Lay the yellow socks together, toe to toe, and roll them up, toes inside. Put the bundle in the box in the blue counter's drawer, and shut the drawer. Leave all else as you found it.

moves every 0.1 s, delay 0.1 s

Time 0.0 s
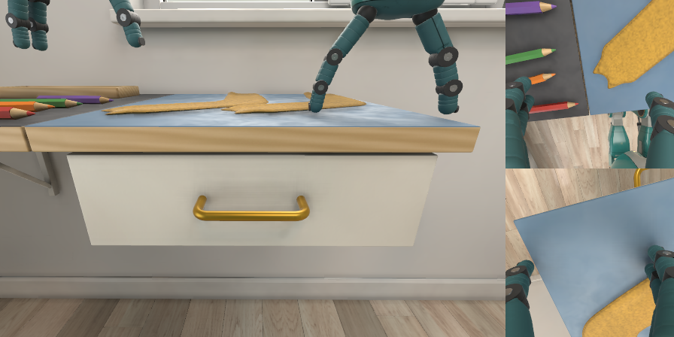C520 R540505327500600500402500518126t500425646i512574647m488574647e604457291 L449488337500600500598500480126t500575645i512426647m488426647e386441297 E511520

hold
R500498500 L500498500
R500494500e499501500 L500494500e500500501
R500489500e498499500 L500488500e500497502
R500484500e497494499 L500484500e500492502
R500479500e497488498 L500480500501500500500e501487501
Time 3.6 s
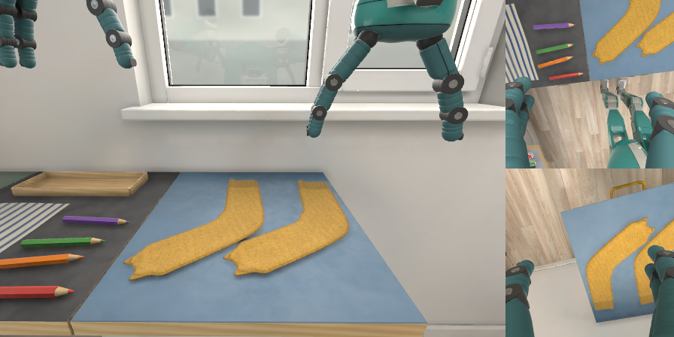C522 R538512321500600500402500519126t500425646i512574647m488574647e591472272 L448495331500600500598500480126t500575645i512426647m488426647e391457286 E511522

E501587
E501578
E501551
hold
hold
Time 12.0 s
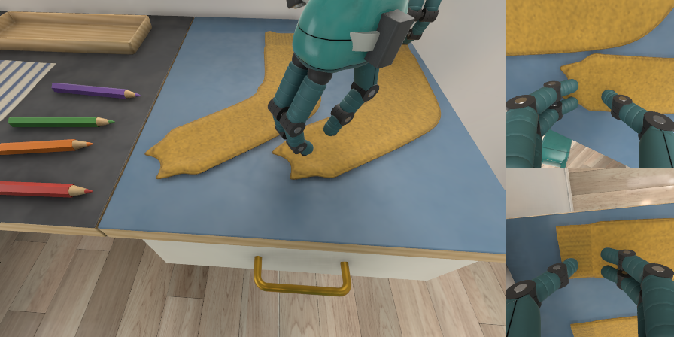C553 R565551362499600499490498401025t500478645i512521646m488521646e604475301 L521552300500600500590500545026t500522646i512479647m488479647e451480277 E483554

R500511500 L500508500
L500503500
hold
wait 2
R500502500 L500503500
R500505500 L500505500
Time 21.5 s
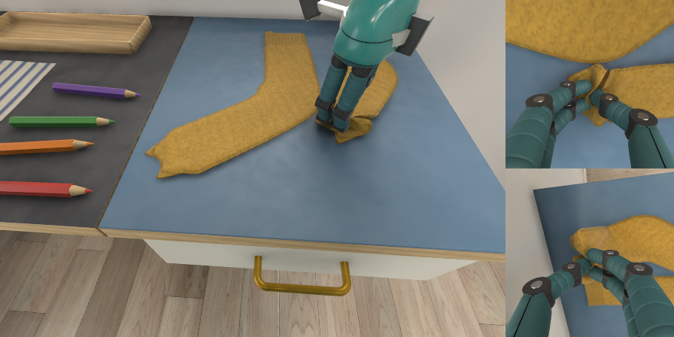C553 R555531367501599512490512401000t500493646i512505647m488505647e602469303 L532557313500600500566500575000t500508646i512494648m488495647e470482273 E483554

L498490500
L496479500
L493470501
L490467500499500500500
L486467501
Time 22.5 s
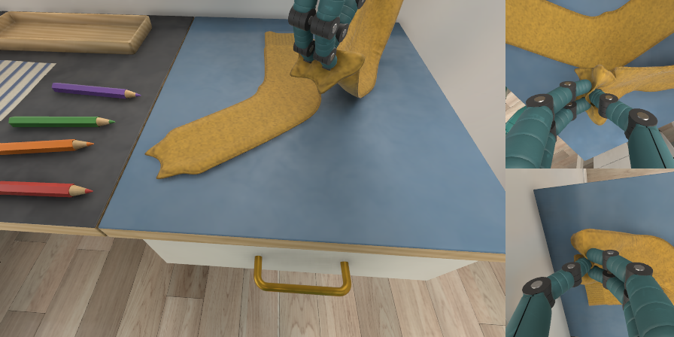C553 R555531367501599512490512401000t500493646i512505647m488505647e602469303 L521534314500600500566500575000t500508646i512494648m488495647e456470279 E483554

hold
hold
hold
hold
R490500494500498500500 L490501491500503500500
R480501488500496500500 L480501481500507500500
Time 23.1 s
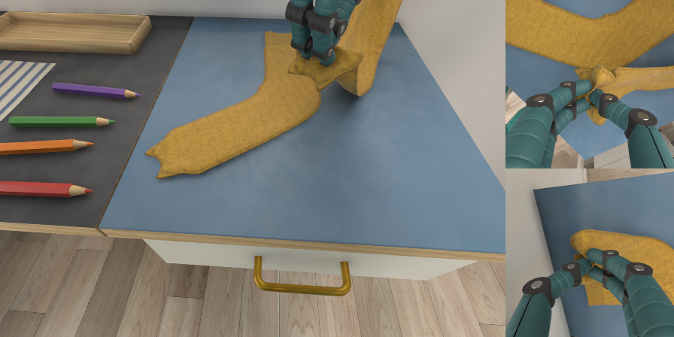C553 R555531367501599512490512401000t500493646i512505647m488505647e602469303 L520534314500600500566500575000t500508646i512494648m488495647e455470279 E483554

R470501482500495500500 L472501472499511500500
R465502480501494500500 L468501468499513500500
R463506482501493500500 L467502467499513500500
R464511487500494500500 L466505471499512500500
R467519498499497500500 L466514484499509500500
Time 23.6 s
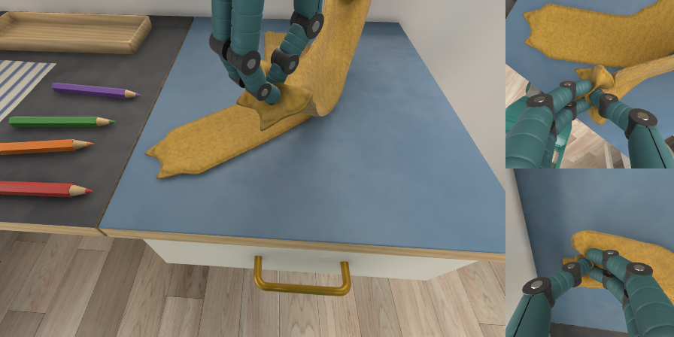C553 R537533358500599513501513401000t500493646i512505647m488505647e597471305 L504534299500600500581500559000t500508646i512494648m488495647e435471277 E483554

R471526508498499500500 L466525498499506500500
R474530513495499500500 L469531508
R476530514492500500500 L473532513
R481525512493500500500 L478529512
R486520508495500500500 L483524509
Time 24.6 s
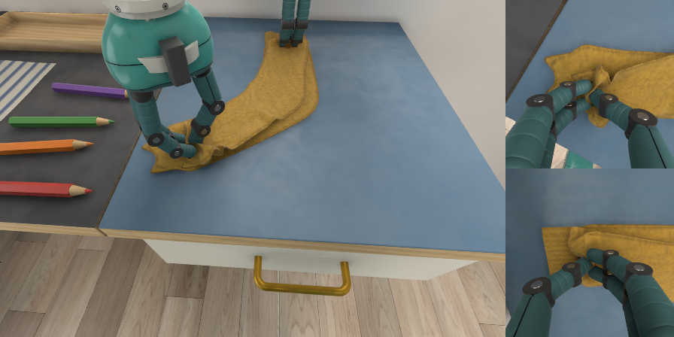C553 R519554365500600500503500400000t500493646i512505647m488505647e568483310 L483556303500600499585500553000t500508646i512494648m488495647e417481270 E483554

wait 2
R500500501t500512494i500491495m500491495 L499501499t500486493i500511494m500509495
R500500503t500498498i500504498m500504498 L498501498t500499497i500499497m500497498
R500500504t500483500i500518500m500518500 L497501498t500513499i500486499m500485499
R500500504t500479500i500521500m500521500 L497501498t500517500i500483499m500482500
R500499503t500480501i500522501m500520501 L497500498t500519501i500483501m500482501
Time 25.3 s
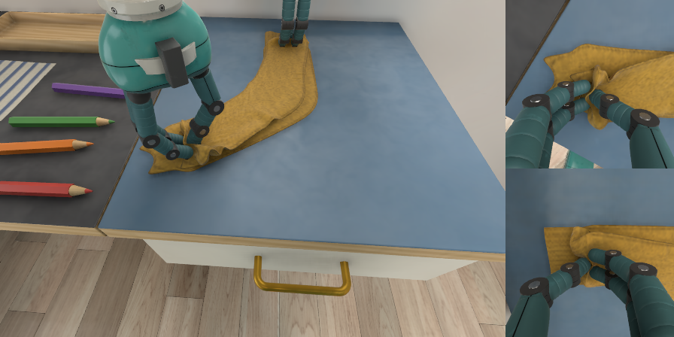C553 R519554366500600500503500400002t500490645i512509646m488509646e567483310 L482556302500600500585500553001t500509644i512491646m488492646e417481269 E483554

R500499503t500490500i500511500m500511500 L498500498t500515500i500490500m500490500
R500500503t500497500i500504500m500504500 L498500499t500511500i500496500m500496500
R499500503 L498500499
R499500503 L498500498t500503500
R499500503 L498500498t500500501
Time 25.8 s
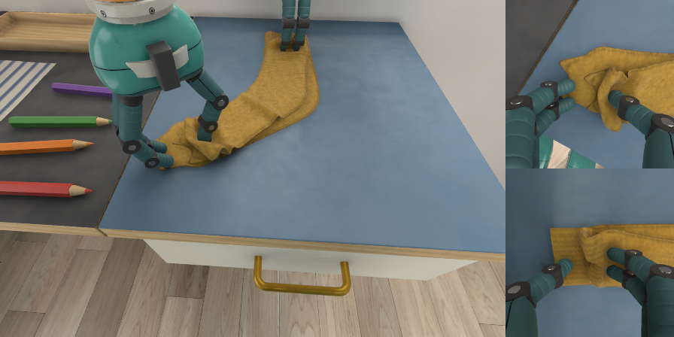C553 R519554367500600500503500400039t500472645i512528647m488527647e565482310 L481556301500600500585500553038t500531645i512476646m488476646e415481268 E483554

R500500503 L497500498t500498500
R500498503 L497498499t500497500
R500487502503500500500 L498486499t500496500m500501500
R500474498507500500500 L499472499t500496500
R500465488509503500500e535482502 L495460498501498500500t500496500
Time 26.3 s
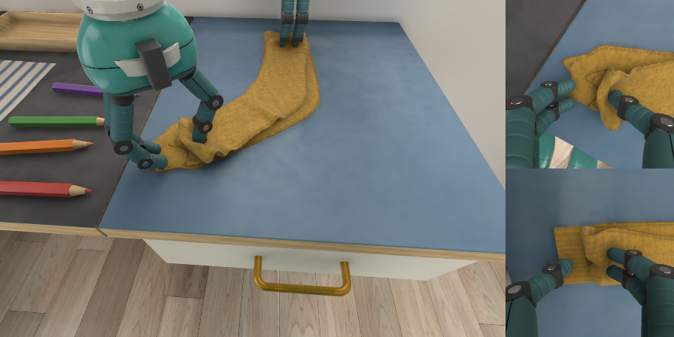C553 R518552369500600502503502400038t500472645i512527647m488527647e565481311 L480554300500600500585500553037t500529645i512476646m488476646e414480268 E483554

R499465476510506500500 L488456495502495499500
R498475462508510500500 L474468492504489497500
R496487452506513500500 L462484489506485496500
R492494448504515499500 L457493487507483496500
R488495449504516499500 L457495487508483496500
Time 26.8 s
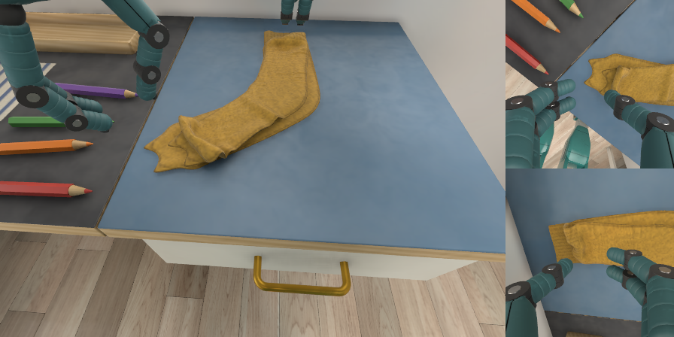C553 R518537354502598518489518402038t500472645i512527647m488527647e582475310 L469537298503600506576493565032t500525645i512476646m488476646e400471262 E483554

R481498454502517500500 L457496487508483496500
R473502459499518501500 L457496487507483496500
R468503463498518501500 L458496488507483496500
R467504465498518501500 L458496488507483496500
R467504465498518501500 L458496488507483496500
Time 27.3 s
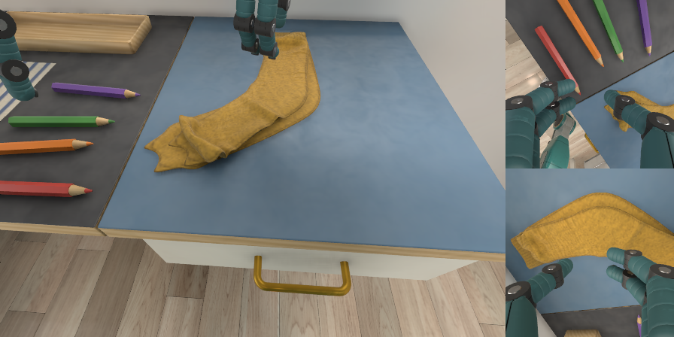C553 R506536331508598520459521411038t500472645i512527647m488527647e576479310 L446534292506597522551478583032t500525645i512476646m488476646e379468238 E483554

R467504465498519501500 L458496488507483496500
R467504466498519501500e464505498 L458496487508483496500
R467504466498518502500e464498498 L458496487508483496500
R468504466498518502500e465495497 L458496488508483496500
R469504467498518501500e465496496 L459496489507484497500
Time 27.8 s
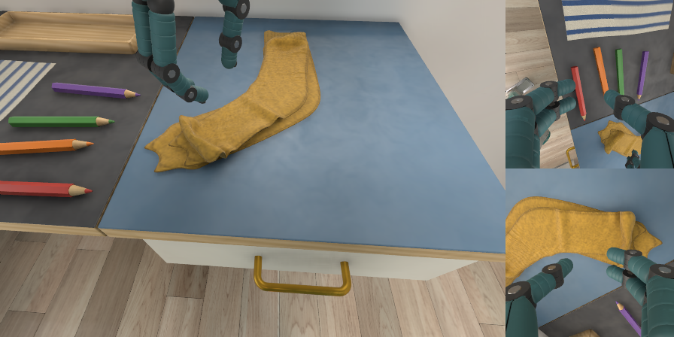C553 R488539312511599513431517429038t500472645i512527647m488527647e556483310 L422532286504593537520463591032t500525645i512476646m488476646e369460211 E483554

R474503472498515501500e470500494 L465496490506486497500
R480503479499512501500 L474497492505489497500
R489501489 L485498496503494499500
hold
R500500500
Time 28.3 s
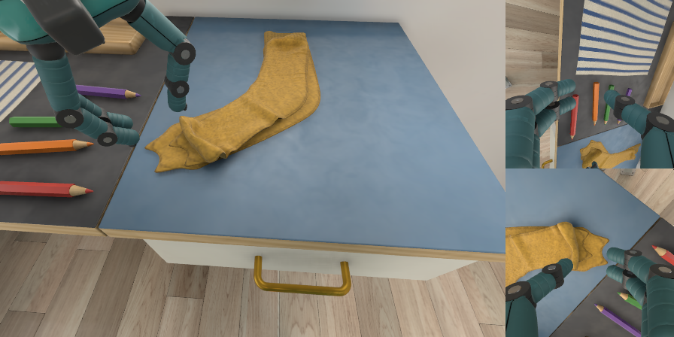C553 R476540299512599508416515447038t500472645i512527647m488527647e542484307 L406530281499588547498453588032t500525645i512476646m488476646e369450195 E483554

hold
R501501501499500501500t500504500i500495500m500496500
R507506505497499503500t500503499i500498499m500498499
R513511509495497506500t500508498i500494499m500494499
R517516513494495509500t500501500i500499500m500499500
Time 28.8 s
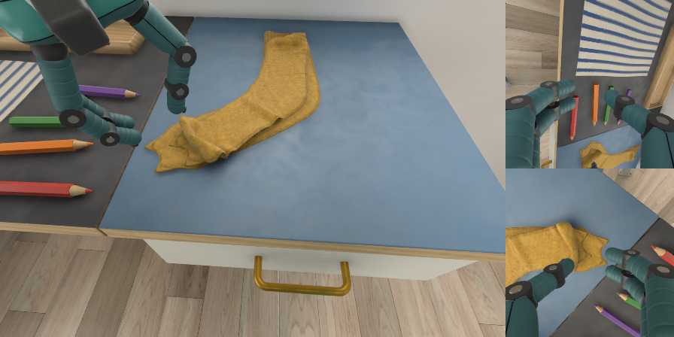C553 R477541300510599506416512447034t500474645i512525647m488525647e545484307 L406530281499588547498453588032t500525645i512476646m488476646e369450195 E483554

R519518514494494510500t500506499i500495499m500495499
R515519510495495507500t500499501i500499500m500499500
R508518506497497504500t500504499i500497499m500497499
R504516504t500498501i500501501m500501501
R504513503
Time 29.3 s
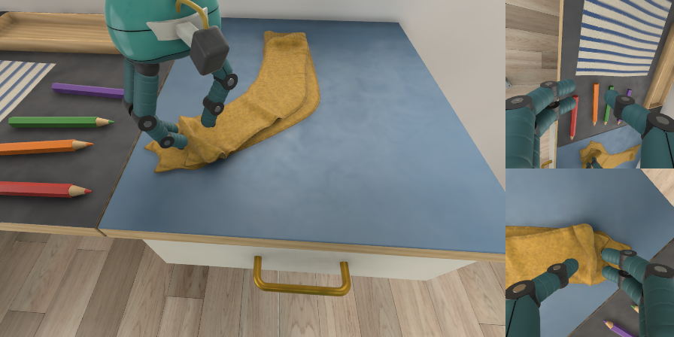C553 R484551305497600498420496440026t500478645i512521646m488521646e560490307 L406530281499588547498453588032t500525645i512476646m488476646e369450195 E483554

R503508502
hold
hold
hold
R500501500
R500504500
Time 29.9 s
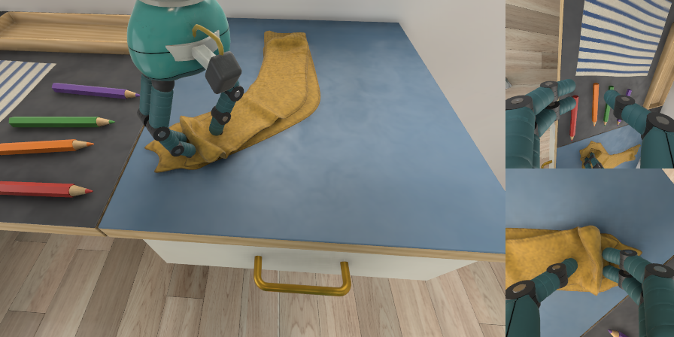C553 R485554306496600498421496439028t500477645i512522647m488523647e562492307 L406530281499588547498453588032t500525645i512476646m488476646e369450195 E483554

R500505500
R500504500
hold
hold
R500502500t500498501
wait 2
R499502499500501500500t500488501i500508500m500509500
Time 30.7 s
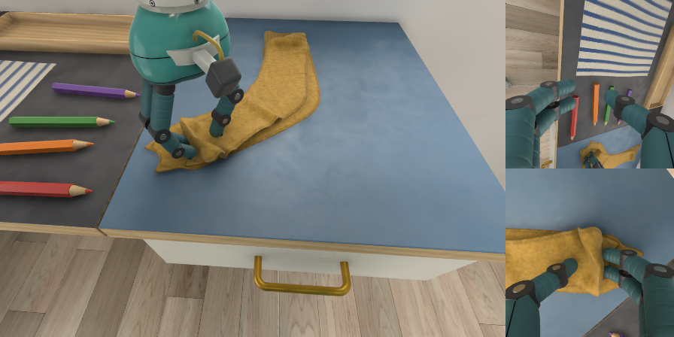C553 R485555306497600498421496439028t500477645i512522647m488523647e562493307 L406530281499588547498453588032t500525645i512476646m488476646e369451195 E483554

R497502499501504498500t500480501i500514500m500517500
R497502499501505498500t500478500m500519499
R497502499501505499500t500481500m500510500
R498501499500504500500t500487499m500502500
R497501499500504500500t500493499m500498500
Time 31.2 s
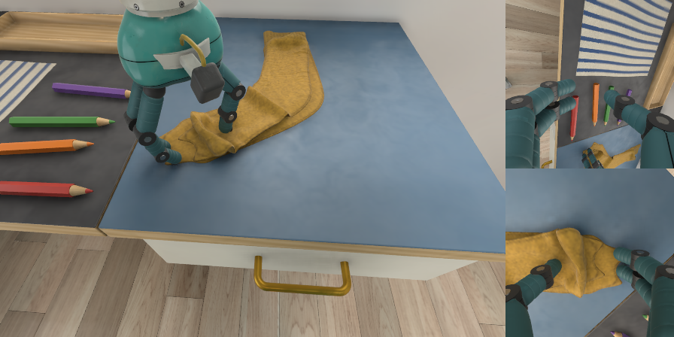C553 R484555305499600500417499445064t500457645i512535647m488539646e559493306 L406530281499588547498453588032t500525645i512476646m488476646e369450195 E483554

R497501499500504500500t500498500
R497501499500503500500t500502500
R496501499500503500500t500504500m500499500
R496502499500503501500t500506500
R497502499t500507501
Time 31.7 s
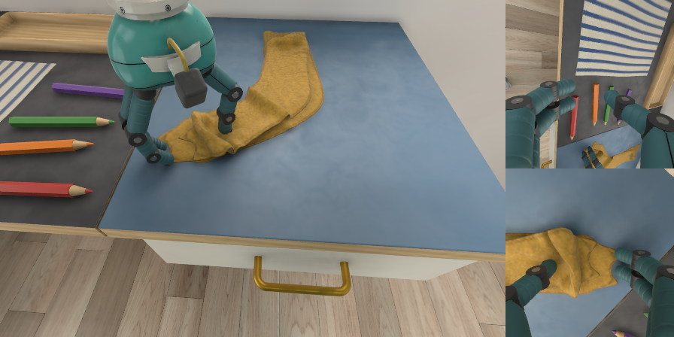C553 R482556305499600500413499450066t500454645i512536647m488537646e557493306 L406530281499588547498453588032t500525645i512476646m488476646e369450195 E483554

Rt500508501
R500502499499500500500t500508501
R500502499t500508500
hold
Rt500506500
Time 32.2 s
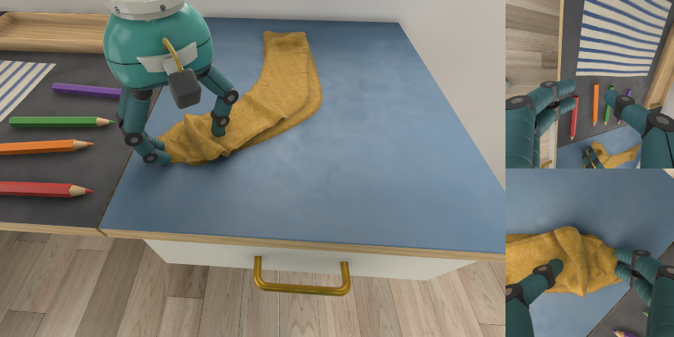C553 R482556305499600500413499451058t500461645i512536647m488537646e556494306 L406530281499588547498453588032t500525645i512476646m488476646e369450195 E483554

R500502500
hold
R500502500499500502500t500506500i500495500m500495500
R502501500497498505500t500512500i500488500m500488500
R504500501495497507500t500512500i500488500m500488500
R505501501496496506500t500505500i500489500m500488500
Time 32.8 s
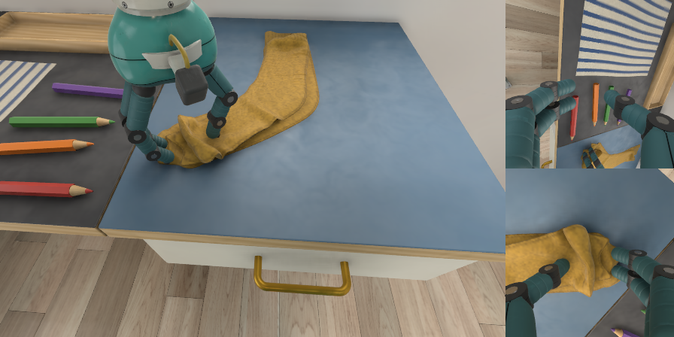C553 R482555305495600498414495450043t500471645i512530647m488531647e558494306 L406530281499588547498453588032t500525645i512476646m488476646e369450195 E483554

R504502501497496504500t500505500i500495500m500495500
R504503501498496503500t500501500i500499500m500499500
R504503501499496502500t500506499i500496499m500496499
R504502501499496501500t500511497i500491497m500492498
R504503501500496500500t500514496i500488497m500489497
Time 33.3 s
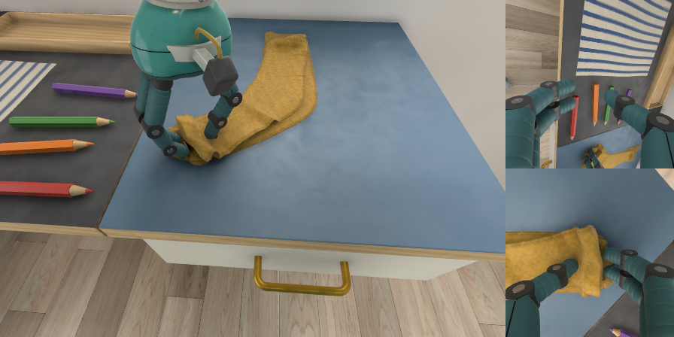C553 R484555306490599494418488444026t500479644i512522646m488522646e564494306 L406530281499588547498453588032t500525645i512476646m488476646e369450195 E483554

R503502501501496499500t500510497
R502502500503496496500t500504499i500496499m500496499
R501502500505497493500t500499502i500499501m500499501
R499502499506499492500t500497502i500501501m500501501
R500502500504500495500t500496502i500502501m500501501
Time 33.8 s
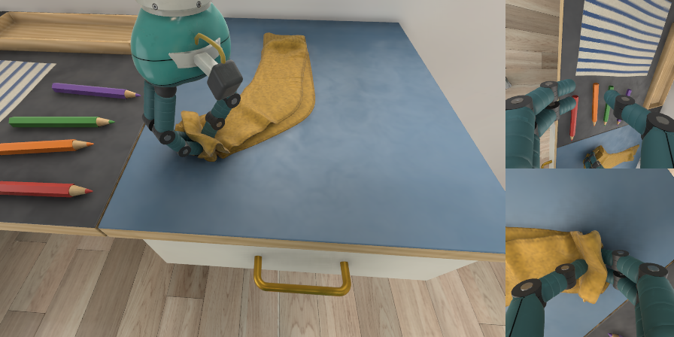C553 R485556306497600498421497439008t500489642i512513645m488515645e562493306 L406530281499588547498453588032t500525645i512476646m488476646e369450195 E483554

Rt500497502i500501501
Rt500497502i500502501
Rt500497502m500501501
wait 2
Rt500496502i500501501
R500503499500501499500t500494502i500504501m500502500
R498503498501502498500t500487502i500510501m500508500
